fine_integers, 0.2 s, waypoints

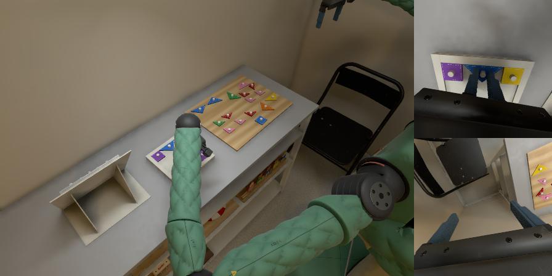R 698 -324 307, 0 0 -100, 0 100 0, 110. L 567 525 35, 0 0 -100, -3 100 0, 19. Camera 5 847 912, 54 -38 -75, -58 -81 -1
69791,-32364,30711,1,-31400,36,11000,56673,52508,3510,406,-31396,52,1862

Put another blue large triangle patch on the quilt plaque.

69809,-32365,30692,1,-31408,20,11000,56712,52505,3756,389,-31381,37,1862
